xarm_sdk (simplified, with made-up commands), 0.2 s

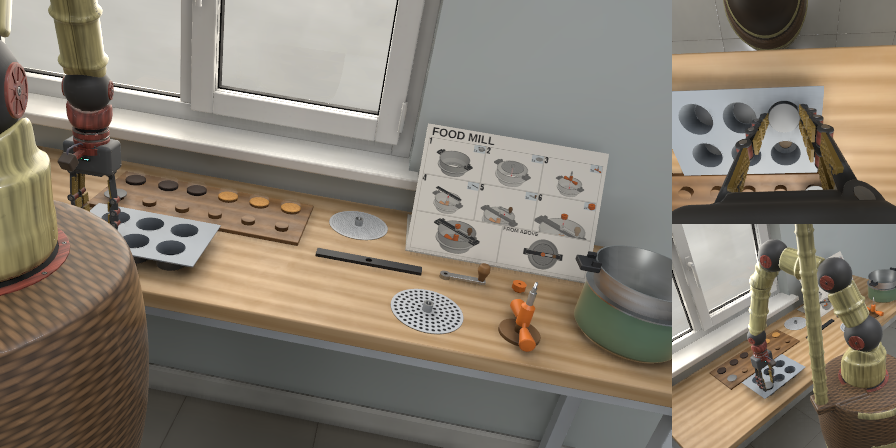R 392 320 59, 0 -1 -100, -47 89 0, 50. Base. Camera -222 -603 668, 76 46 -47, 57 -81 13
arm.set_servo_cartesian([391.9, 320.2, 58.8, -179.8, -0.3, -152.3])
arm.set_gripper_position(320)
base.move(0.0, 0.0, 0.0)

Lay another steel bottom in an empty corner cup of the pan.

arm.set_servo_cartesian([391.7, 320.3, 59.1, -179.8, -0.3, -152.3])
arm.set_gripper_position(404)
